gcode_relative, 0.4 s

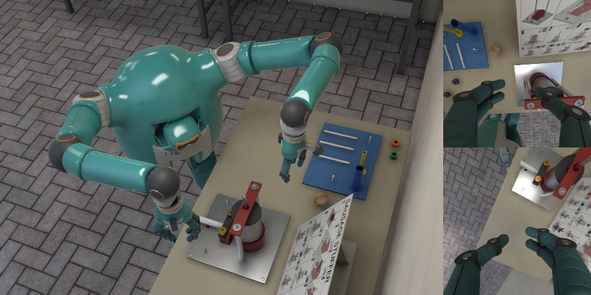R 546 -131 351, -1 0 -100, 27 96 0, 27, tips 0 -22 145, 12 22 147, -12 21 147. L 452 238 298, -2 0 -100, 60 -80 -1, 49, tips 0 38 146, 12 -27 147, -12 -29 147. Base. Camera 1216 -184 1463, -61 18 -77, 39 92 -10

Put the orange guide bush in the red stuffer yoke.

T1 G91 G1 X0.0 Y0.0 Z0.0 A0.0 B0.0 C0.0 S27.3
T2 G91 G1 X-23.1 Y90.4 Z-1.4 A0.5 B-0.5 C28.5 S37.0
T2 M100 (thumb) 0.0 -4.9 0.1
T2 M100 (index) 0.0 2.3 0.0
T2 M100 (middle) 0.0 0.9 0.0
